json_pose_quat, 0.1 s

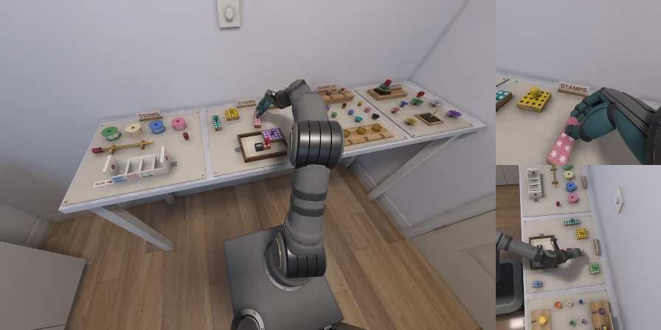R 609 -61 47, 13 57 -81, 97 -23 0, 16, tips 13 25 105, 18 53 106, 4 54 105. Camera 13 140 475, 60 -15 -79, -25 -97 0
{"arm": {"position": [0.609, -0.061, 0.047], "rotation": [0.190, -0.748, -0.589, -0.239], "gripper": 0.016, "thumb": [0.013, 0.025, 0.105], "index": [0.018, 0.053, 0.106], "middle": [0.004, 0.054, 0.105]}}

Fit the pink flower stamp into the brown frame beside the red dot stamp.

{"arm": {"position": [0.609, -0.060, 0.042], "rotation": [0.191, -0.748, -0.588, -0.241], "gripper": 0.000, "thumb": [0.013, 0.031, 0.105], "index": [0.018, 0.050, 0.106], "middle": [0.004, 0.049, 0.105]}}
